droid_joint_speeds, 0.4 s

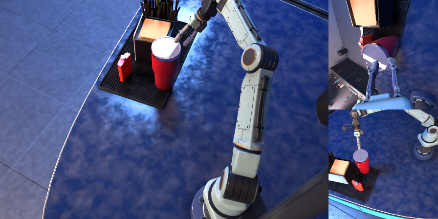R joints 121 52 35 57 -3 73 9, -39 -513 1293, 45 -12 -88, -85 23 -47, 24. Camera 245 156 2028, -17 -50 -85, -96 29 2

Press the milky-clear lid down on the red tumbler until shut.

[-1.15, 0.08, -1.21, -0.59, 0.33, 0.44, 0.04, 1.00]
